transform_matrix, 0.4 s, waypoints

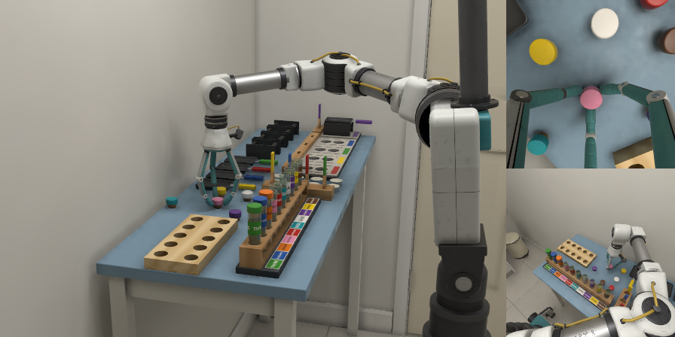R 627 -262 871, 0 0 -100, -49 87 0, 29, tips 0 -20 200, 19 11 200, -18 10 200. Base. Camera 96 1334 1467, 25 -92 -29, -97 -26 0
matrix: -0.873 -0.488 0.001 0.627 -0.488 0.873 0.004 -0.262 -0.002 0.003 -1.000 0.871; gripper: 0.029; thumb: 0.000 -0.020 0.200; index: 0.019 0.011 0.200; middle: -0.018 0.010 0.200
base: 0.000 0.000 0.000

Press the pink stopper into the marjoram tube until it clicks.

matrix: -0.873 -0.488 0.002 0.625 -0.487 0.873 0.004 -0.261 -0.004 0.002 -1.000 0.890; gripper: 0.047; thumb: 0.000 0.021 0.180; index: -0.031 -0.017 0.170; middle: 0.032 -0.019 0.169
